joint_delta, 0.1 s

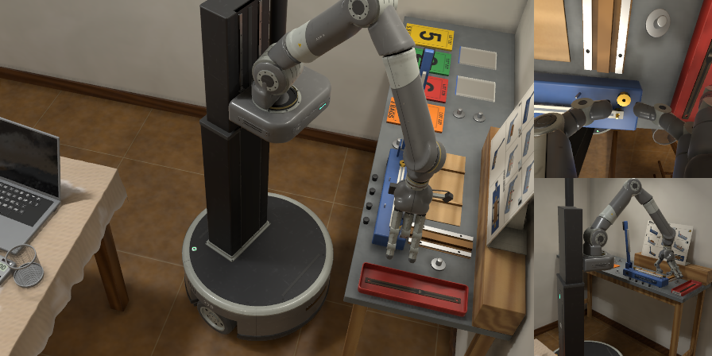R joints -10 34 -20 111 7 44 33, 560 -56 85, 0 0 -100, 42 -91 0, 28, tips 0 -27 158, 30 118 163, 0 24 160, -30 125 157. Torso joints 783. Base. Camera 921 -1196 1495, -40 54 -74, 79 61 2

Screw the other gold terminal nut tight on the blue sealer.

R503502500499503497499501t500500500i500503497m500500500r500500500
